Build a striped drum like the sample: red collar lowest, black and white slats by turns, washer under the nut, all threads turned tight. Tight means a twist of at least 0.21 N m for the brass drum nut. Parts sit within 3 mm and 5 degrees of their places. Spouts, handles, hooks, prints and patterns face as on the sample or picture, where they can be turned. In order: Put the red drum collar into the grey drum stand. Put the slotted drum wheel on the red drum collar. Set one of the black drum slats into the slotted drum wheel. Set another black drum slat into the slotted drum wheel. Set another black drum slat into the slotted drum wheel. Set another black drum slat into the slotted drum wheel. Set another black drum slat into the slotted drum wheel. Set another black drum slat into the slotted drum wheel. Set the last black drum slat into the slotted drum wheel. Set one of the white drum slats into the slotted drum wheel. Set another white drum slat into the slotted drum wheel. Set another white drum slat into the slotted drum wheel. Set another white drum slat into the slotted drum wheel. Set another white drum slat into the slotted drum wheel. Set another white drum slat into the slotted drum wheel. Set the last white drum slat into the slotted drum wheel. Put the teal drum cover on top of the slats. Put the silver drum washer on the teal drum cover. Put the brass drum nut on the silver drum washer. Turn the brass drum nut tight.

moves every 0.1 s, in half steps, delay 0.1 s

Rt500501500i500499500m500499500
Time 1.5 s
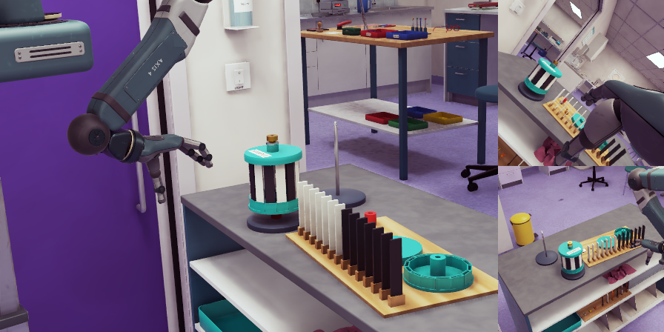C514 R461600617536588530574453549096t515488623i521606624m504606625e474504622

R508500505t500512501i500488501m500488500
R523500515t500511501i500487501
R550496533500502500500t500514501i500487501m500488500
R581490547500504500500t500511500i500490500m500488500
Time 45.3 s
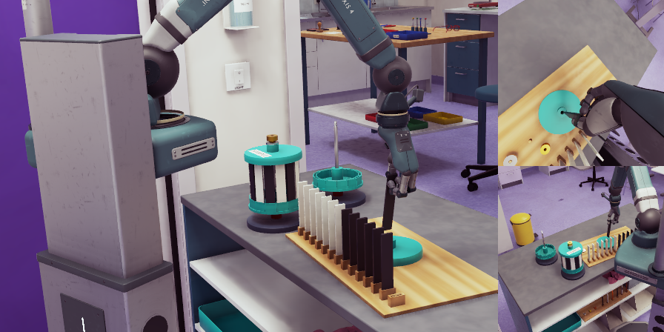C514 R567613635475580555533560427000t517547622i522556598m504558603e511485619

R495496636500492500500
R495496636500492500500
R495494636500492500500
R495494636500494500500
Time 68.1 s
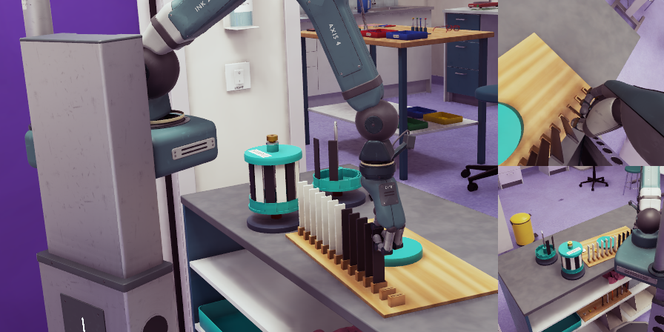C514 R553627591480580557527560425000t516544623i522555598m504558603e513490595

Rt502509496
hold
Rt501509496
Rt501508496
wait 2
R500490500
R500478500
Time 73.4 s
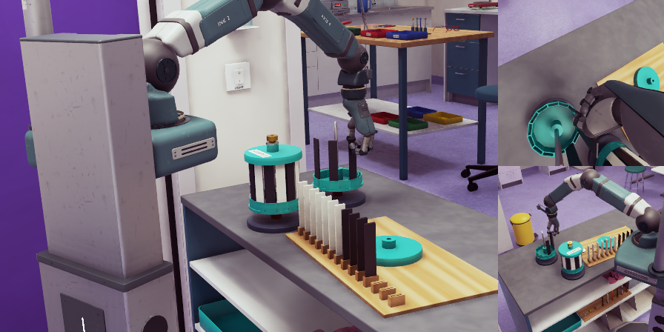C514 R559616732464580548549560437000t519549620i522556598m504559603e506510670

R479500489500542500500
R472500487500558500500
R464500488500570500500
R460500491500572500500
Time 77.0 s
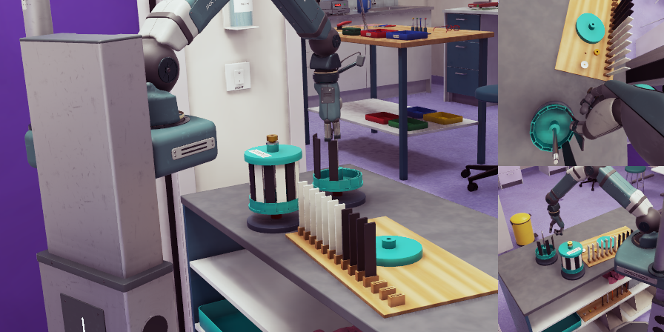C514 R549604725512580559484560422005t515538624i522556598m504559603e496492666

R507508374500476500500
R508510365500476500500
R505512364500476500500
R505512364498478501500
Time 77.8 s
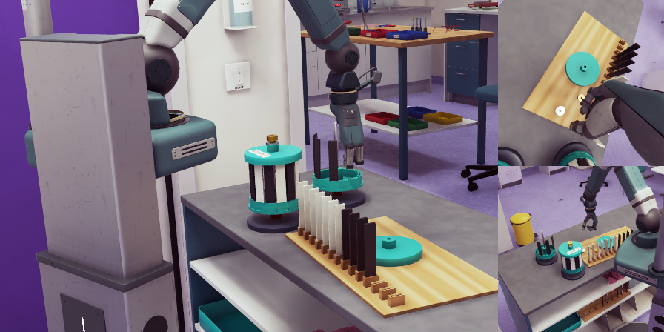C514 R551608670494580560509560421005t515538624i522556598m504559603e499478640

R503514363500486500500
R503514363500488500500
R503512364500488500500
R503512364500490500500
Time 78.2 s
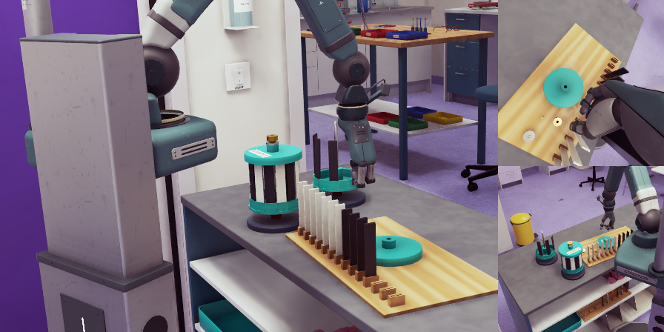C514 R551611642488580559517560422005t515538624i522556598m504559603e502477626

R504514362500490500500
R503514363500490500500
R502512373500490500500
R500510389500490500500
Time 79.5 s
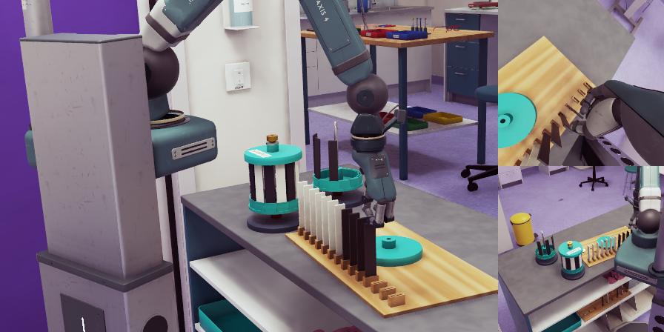C514 R551617598480580557526560425005t515538624i522556598m504559603e506481600

R500540500
R498540505
R498532505
R500518504
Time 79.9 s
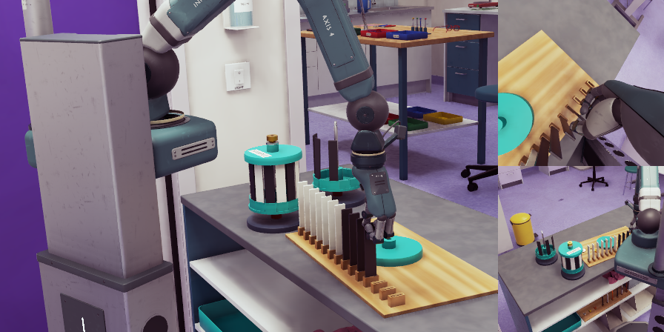C514 R551625598481580557526560424005t515538624i522556598m504559603e511486599

hold
R500500500500498500500
hold
R500498500500500500500
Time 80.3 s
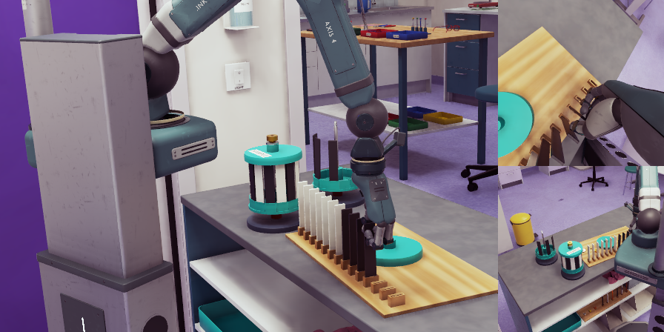C514 R551627599480580557526560425005t515538624i522556598m504559603e512488599

Rt501507498
R498500501t502509497
Rt502509497
Rt502509497
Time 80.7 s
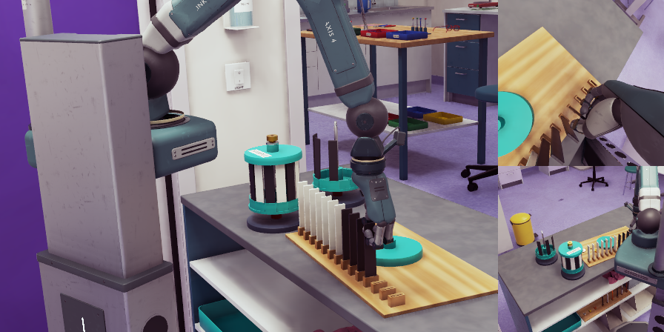C514 R550627599480580557526560425000t516542623i522556598m504559603e512488599

Rt501509496
Rt501509496
Rt501509496m500499500
Rt501508496i500499500
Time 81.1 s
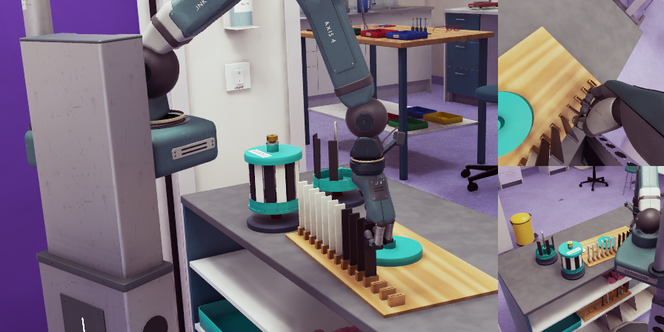C514 R550627599480580557526560425000t517548620i522557598m504560603e512488599

hold
Rt501506497
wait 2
R500490500
R502478499
R504464500
R511456500
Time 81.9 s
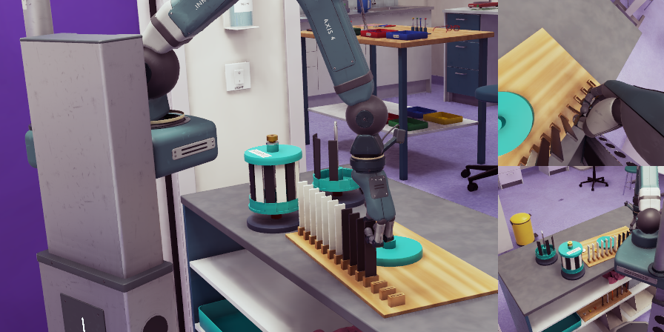C514 R551625599480580557527560425000t517549620i522557598m504560603e511486599

R523458500500502500500
R536468504500504500500t502505498
R535478532501502502500
R528484564501496502500
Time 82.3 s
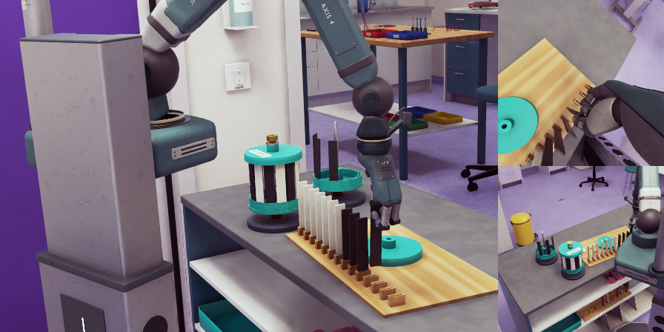C514 R555617599481580557526560424000t518549620i522557598m504560603e508483601

R518488600500490500500
R513490621500488500500
R510490631500486500500
R508490631500486500500
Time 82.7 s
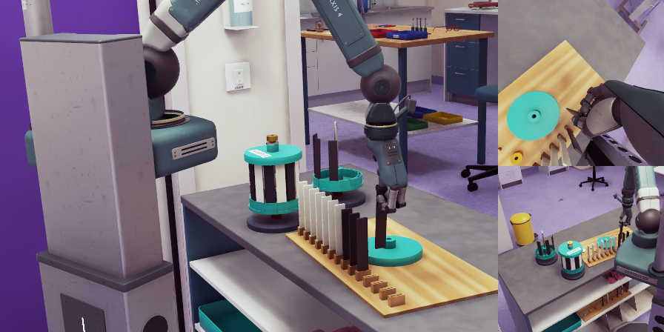C514 R559614617478580556529560426000t518549620i522557598m504560603e509482611

R505492630500486500500
R505494630500486500500
R504494631500486500500
R504494631501488497500
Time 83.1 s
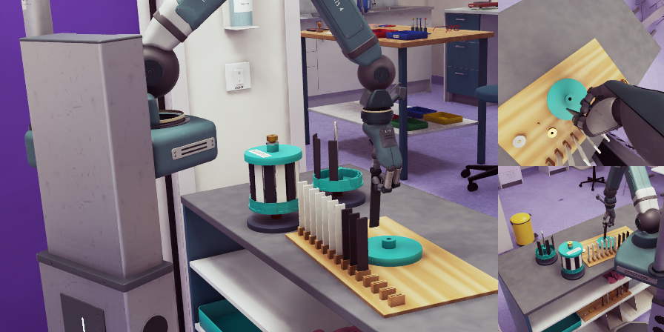C514 R560612644472580553536560429000t518549620i522557598m504559603e509482626

R502494632502488499500
R502494632500490500500
R501494630500492500500
R503494629500492500500
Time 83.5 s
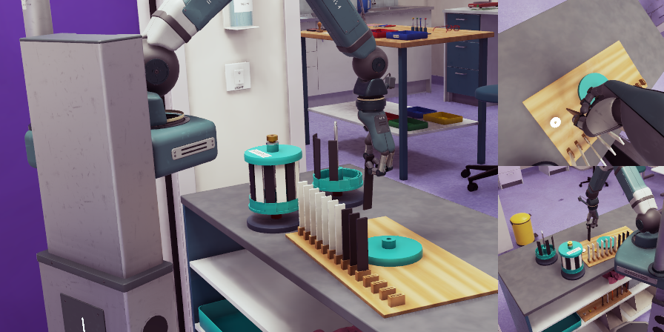C514 R561611671468580551542560432000t518549620i522557598m504559603e508486639

R503494629500494500500
R504494631502494499500
R504492631
R505490628502498499500
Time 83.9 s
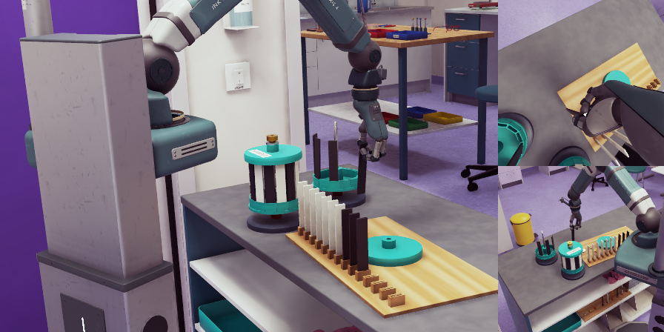C514 R561610698465580549546560435000t518549620i522557598m504559603e507493653

R504490620
R502490610
R497494580502498499500
R493498550502496499500
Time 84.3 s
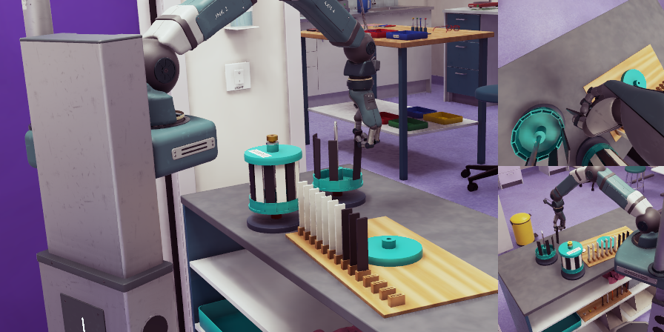C514 R562608723465580549547560435000t518549620i522557598m504559603e506503664

R493500522
hold
R500500500
hold
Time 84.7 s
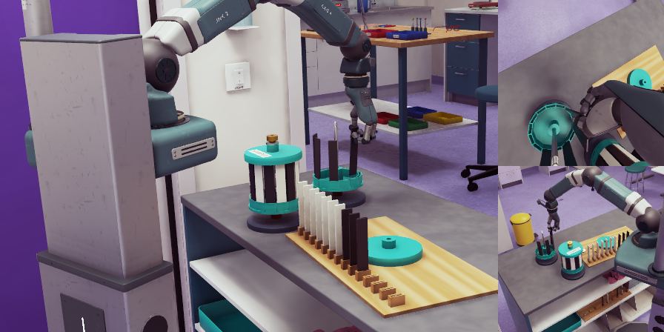C514 R560608730464580548548560436000t518549620i522557598m504559603e506506668

R500502500
R500506500
R501512502500498500500
R501514502
R500516500
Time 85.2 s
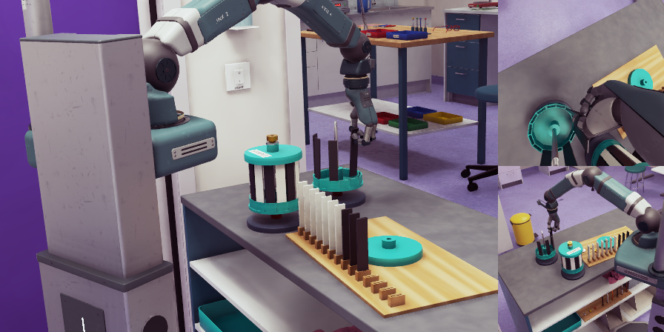C514 R561609730464580548548560436000t518549620i522557598m504559603e506507668

R498516501
R496516501
R494514507
R490516508
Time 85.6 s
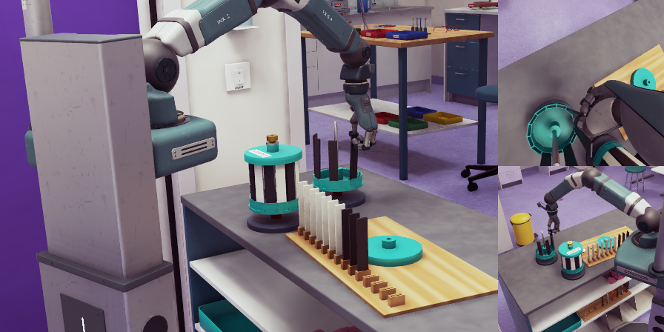C514 R560612730464580548549560437000t518549620i522557598m504559603e506509669

R492516507
R497516503500502500500
R495510498500510500500t500506498
R489502493500522500500
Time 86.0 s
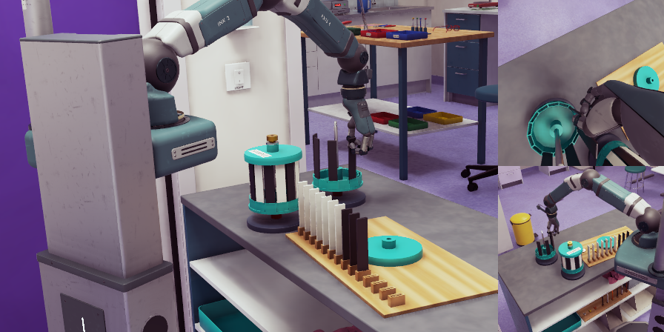C514 R559616732464580548548560436000t518549620i522557598m504560603e506510670

R479500489500540500500t499506497
R472500487500558500500
R464500490500570500500
R461500493500572500500
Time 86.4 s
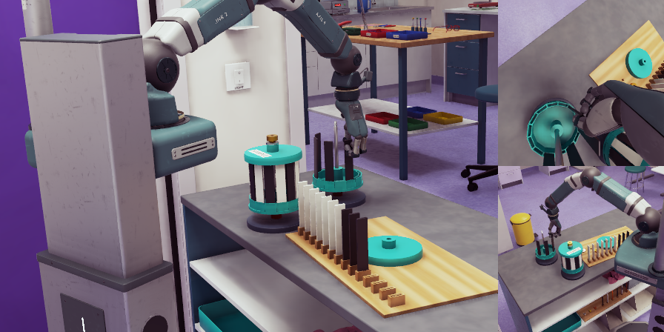C514 R556616730478580556530560426000t517549620i522557598m504560603e504506669

R463500497498570501500
R467500502498564501500
R475502503500550500500
R484502504500532500500
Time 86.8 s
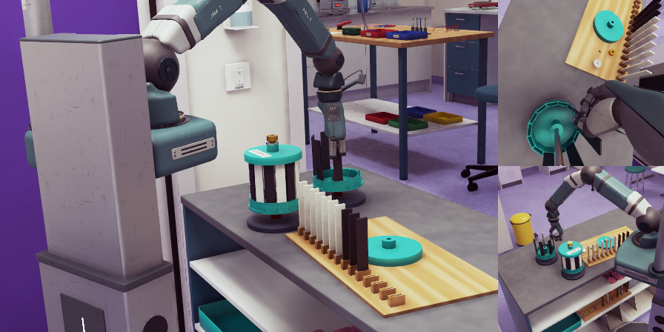C514 R549616729507580560491560421000t517549620i522557597m504560603e499501670

R492500503500516500500
hold
hold
hold
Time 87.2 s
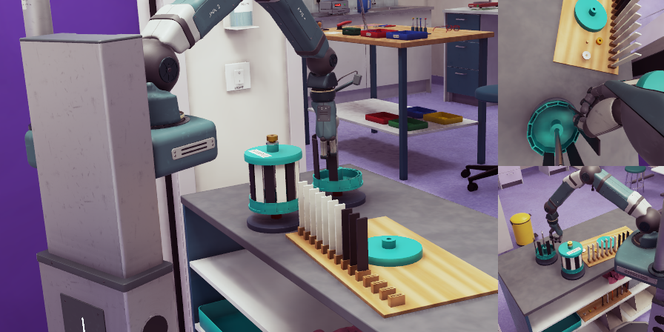C514 R547616730516580558479560423000t517549620i522557597m504560603e497500671

hold
Rt499491503m500499500
Rt500491504
Rt501491503m501500500
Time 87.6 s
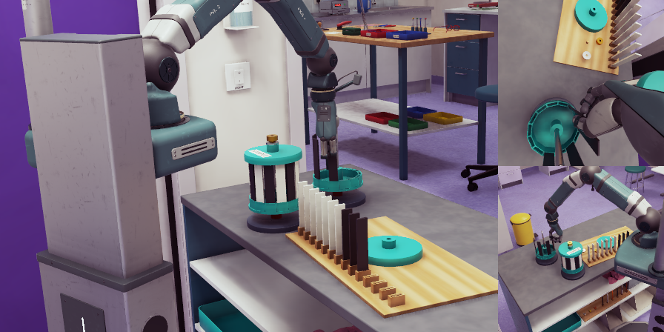C514 R548616730516580558479560423000t517546621i522556598m504560603e497500671

Rt500491503m500501500
Rt498492502
Rt498497501
hold
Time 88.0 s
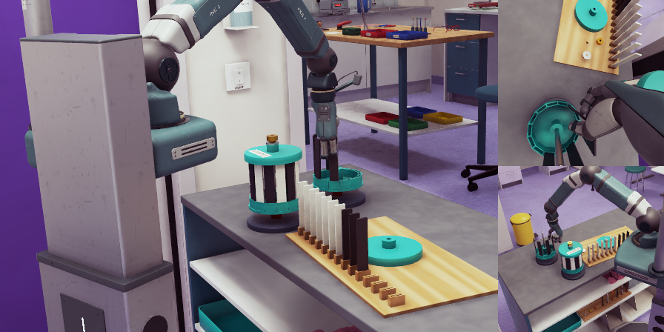C514 R548616730516580558479560423008t516535624i522556598m504560603e497500671

Rt499502500
Rt499502500
hold
hold
R500486500t500501500
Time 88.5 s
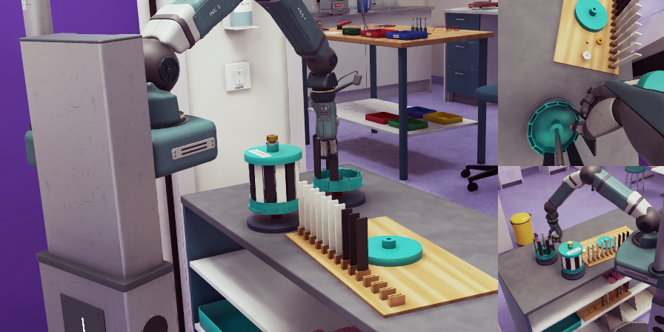C514 R548616730516580558479560423006t515537624i522556598m504560603e497500671

R500470500
R501456497
R504452492
R518456474500494500500
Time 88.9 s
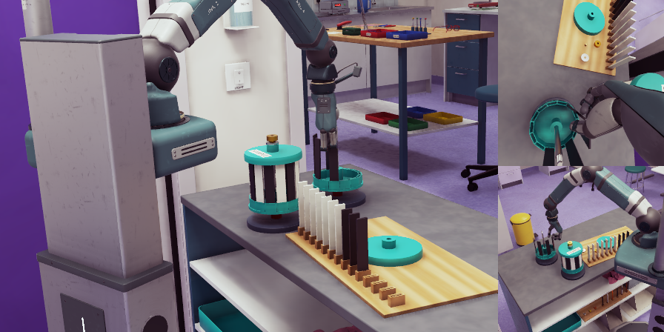C514 R548610729516580558479560423005t515538624i522556598m504560603e496497669

R531462452500490500500
R542466423500484500500
R542472401500480500500
R528484385498476501500
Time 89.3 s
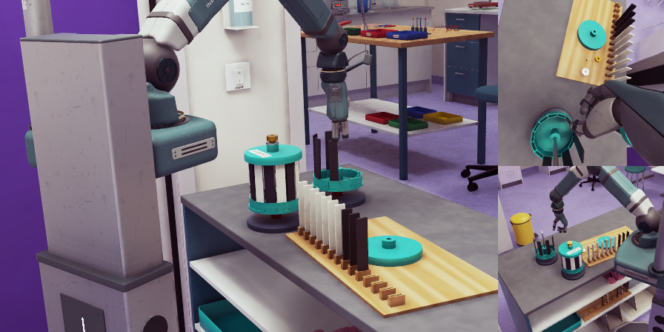C514 R553603720512580559484561422005t515538624i522556598m504560603e497490662

R512498376498474501500
R495510372500474500500
R487516373500476500500
R481518375500476500500
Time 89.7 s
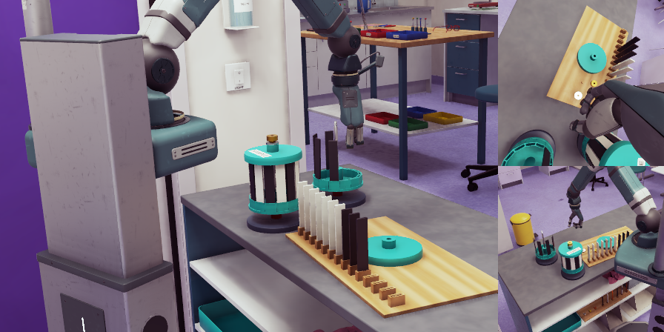C514 R555602692500580560500560420005t515538624i522556598m504560603e498482649

R481520375498478501500
R482520377498482501500
R484520376500484500500
R486520375500484500500
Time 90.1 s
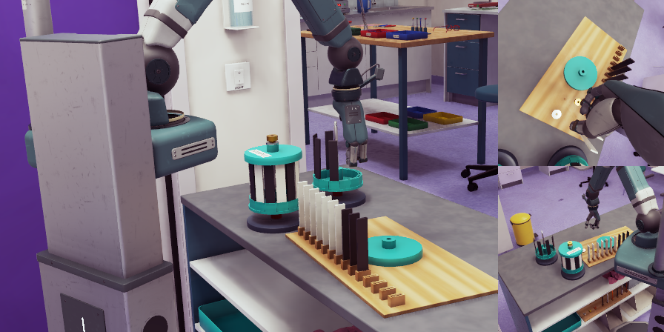C514 R551606666491580560512560421005t515538624i522556598m504560603e499477637

R488520374500486500500
R490520374501488502500
R494520374501490502500
R496520374500490500500
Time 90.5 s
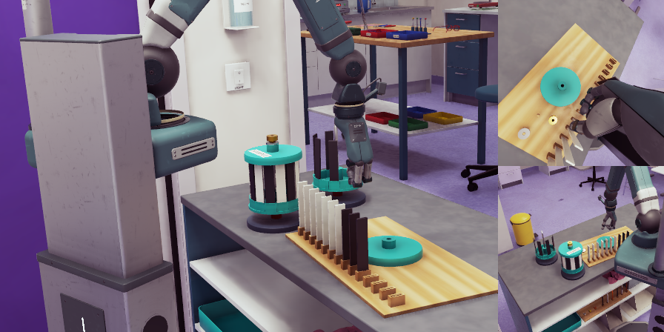C514 R549610640485580558520560423005t515538624i522556598m504560603e500475625

R498518373500490500500
R499518381500492500500
R500518396500492500500
R501518427
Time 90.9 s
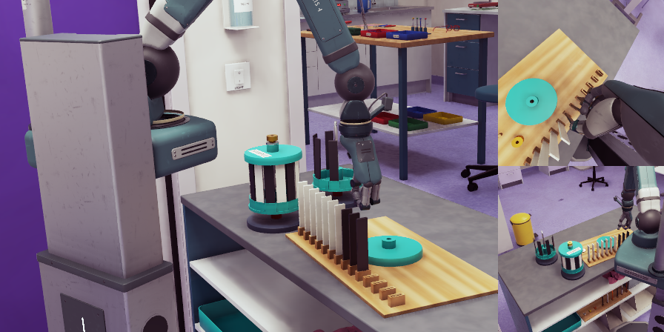C514 R548614615482580557525560424005t515538624i522556598m504560603e503477611

R500516455
R501510480500498500500
hold
hold
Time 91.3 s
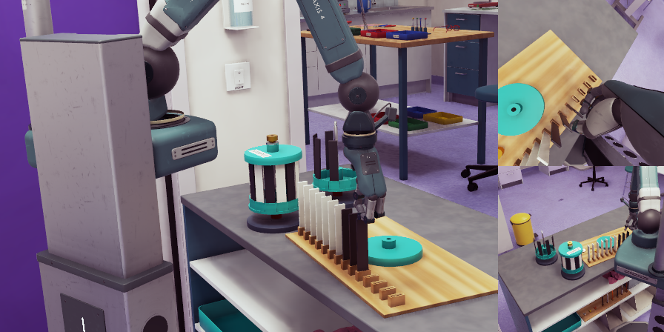C514 R548616606480580557526560425005t515538624i522556598m504560603e505479605

hold
R501510497500502500500
R502522493500504500500
R500536496
R500542500499500498500
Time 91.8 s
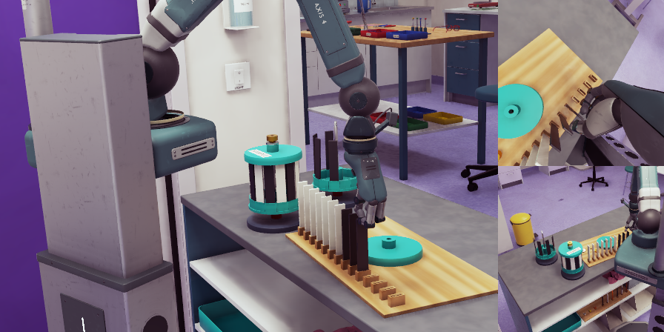C514 R548619605481580557525560424005t515538624i522556598m504560603e507481604

R498538507
R496528508500498500500
R498516505
hold
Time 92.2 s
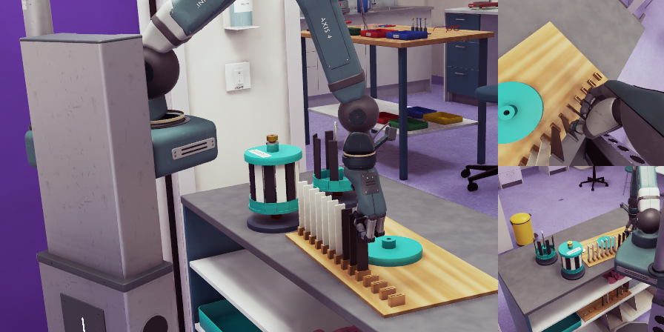C514 R548626607480580557526560425005t515538624i522556598m504560603e512486604

hold
hold
Rt502509497
hold
Rt502509497
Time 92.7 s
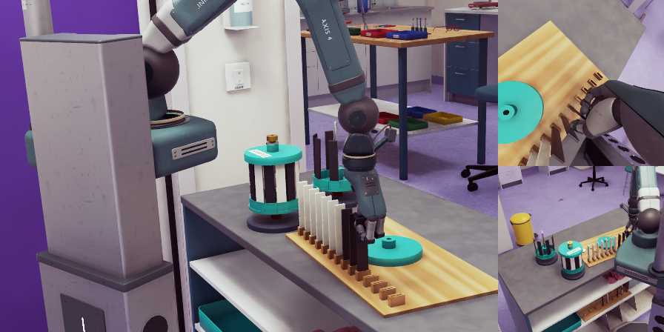C514 R548627607480580557526560425001t516542623i522556598m504560603e512486604

Rt501509496
Rt501509496
Rt501509496
Rt501509496m500499500
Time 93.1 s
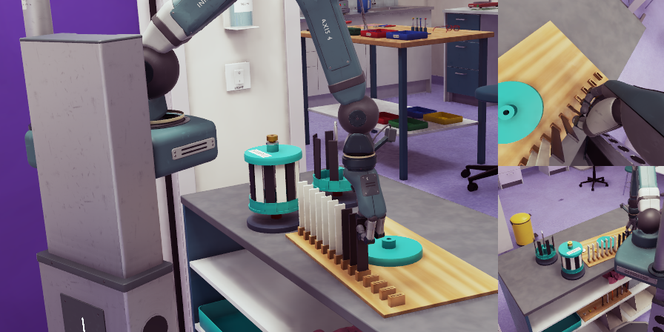C514 R548627607480580557526560425000t517548621i522557598m504561603e512486604

hold
hold
R500490500t501506497
R500478500
R504464500
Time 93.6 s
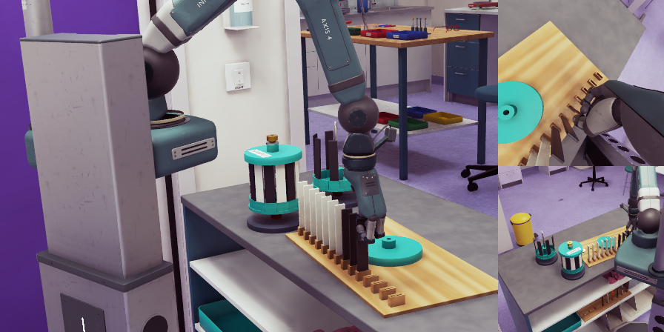C514 R548626607480580557526560425000t517549620i522557598m504561603e512486604

R511456502
R527458505500502500500
R538466511t501506497
R541476542500498500500
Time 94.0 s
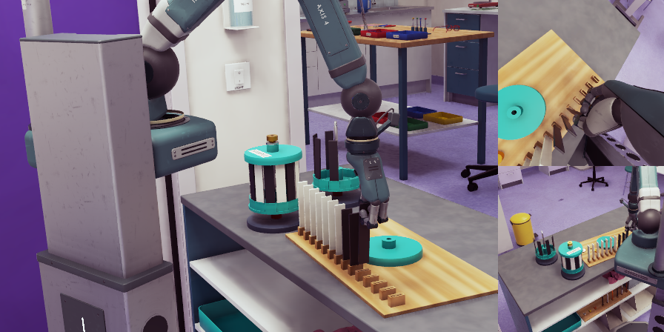C514 R550618607481580557526560424000t517549620i522557598m504561603e507481605

R533482577500492500500t502506497
R524488611500488500500
R519490627500486500500
R515492633500484500500
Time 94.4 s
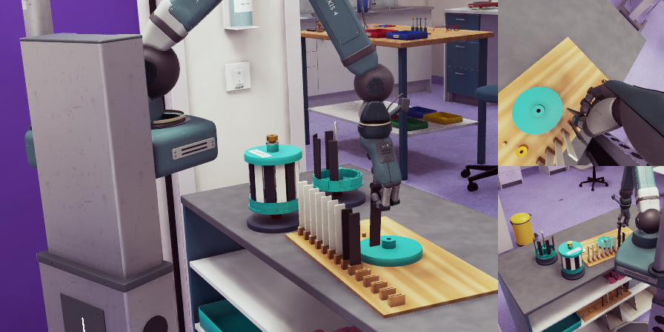C514 R557614621478580556529560426000t518549620i522557598m504560603e508481613

R513492634500484500500
R509494635500486500500
R509494635500486500500
R507496634500486500500
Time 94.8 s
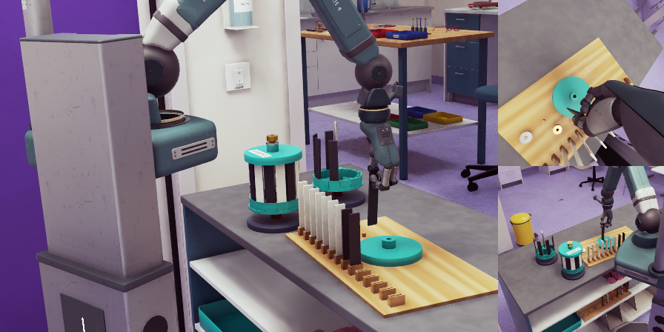C514 R560612648472580553537560429000t518549620i522557598m504560603e508482628

R507496634500488500500
R507494634502490499500
R507494634502492499500
R507494634502494499500
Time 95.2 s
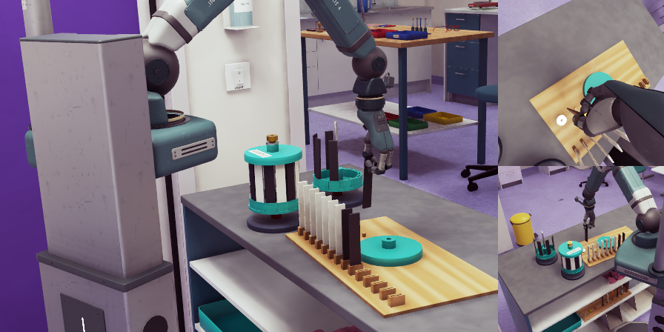C514 R561611676467580551543560433000t518549620i522557598m504560603e508487642

R507494634500494500500
R506492632
R506492632502496499500
R501488625
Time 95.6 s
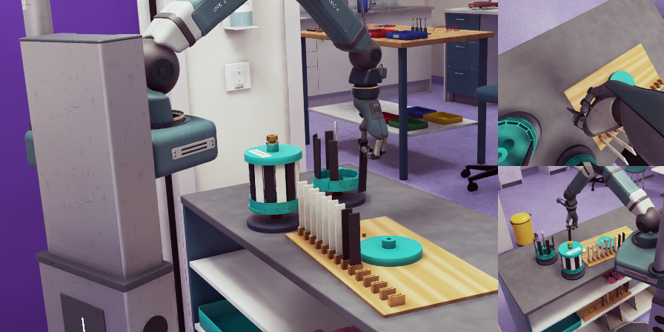C514 R562610704465580549545560434000t518549620i522557598m504560603e508495656

R497488614502498499500
R493492584502496499500
R490498553
R491500522
